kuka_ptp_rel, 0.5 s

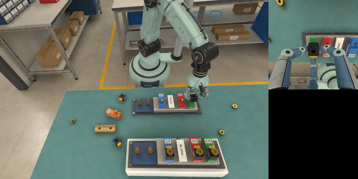R joints -31 4 106 -6 59 153, 360 210 119, 2 2 -100, -50 -86 -3, 31, tips 0 -23 146, 22 12 146, -20 11 146. Torso joints 157. Base. Camera 857 -22 758, -65 -8 -76, -3 100 -8

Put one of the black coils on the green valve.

PTP_REL {A1 0.05, A2 0.11, A3 0.41, A4 -0.02, A5 -0.55, A6 0.00}
GRIP(15.0)
